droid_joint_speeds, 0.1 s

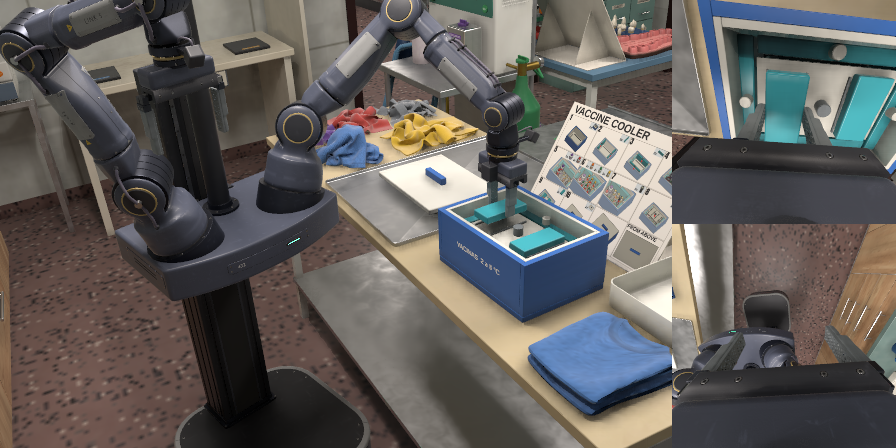R joints -51 -2 -24 86 -19 105 24, 332 -200 504, 0 0 -100, 0 -100 0, 110. L joints 44 34 22 90 -38 56 72, 450 447 151, -1 1 -100, 98 -22 -1, 49. Torso joints 582. Base. Camera 1310 -645 883, -71 52 -48, 63 77 -10

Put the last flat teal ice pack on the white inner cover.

[0.00, 0.00, 0.00, 0.00, 0.00, 0.00, 0.00, 0.00, -0.01, 0.02, -0.01, 0.00, -0.01, -0.02, 0.01, 0.64, 0.000, 0.000, 0.000, 0.00]
